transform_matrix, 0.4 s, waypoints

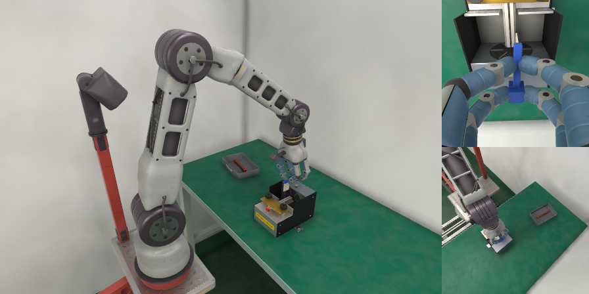R 781 -53 153, 15 1 -99, 1 100 1, 0, tips 18 -6 145, 18 11 145, -18 14 146, -18 -12 145. Base. Camera 118 -625 715, 48 74 -46, 83 -56 -3
matrix: -0.989 0.006 0.145 0.781 0.007 1.000 0.011 -0.053 -0.145 0.012 -0.989 0.153; gripper: 0.000; thumb: 0.018 -0.006 0.145; index: 0.018 0.011 0.145; middle: -0.018 0.014 0.146; ring: -0.018 -0.012 0.145
base: 0.000 0.000 0.000

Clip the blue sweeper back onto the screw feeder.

matrix: -0.987 0.006 0.162 0.776 0.006 1.000 0.002 -0.057 -0.162 0.003 -0.987 0.138; thumb: 0.018 0.034 0.111; index: 0.018 -0.043 0.091; middle: -0.018 -0.042 0.091; ring: -0.018 0.042 0.093
